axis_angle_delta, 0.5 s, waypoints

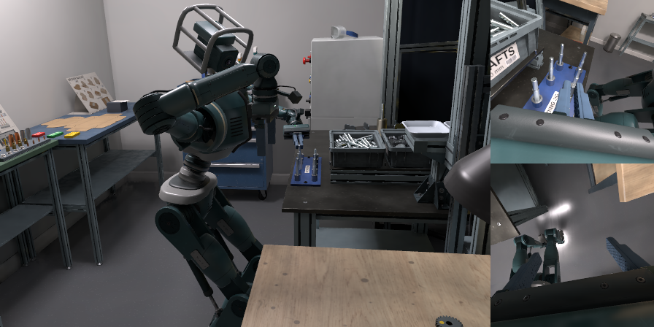R 309 -368 1098, 0 0 -100, 0 -100 0, 110. L 288 298 913, 27 -88 -40, -96 -29 0, 8. Base. Camera 576 -1472 1410, -27 91 -30, 96 27 -4

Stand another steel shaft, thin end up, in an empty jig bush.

right position: 0.0 0.0 0.0
left position: -0.1 0.2 -1.0; rotation: -0.22 0.51 -0.83 0.6; gripper: 0.0
base: 0.0 0.0 0.0
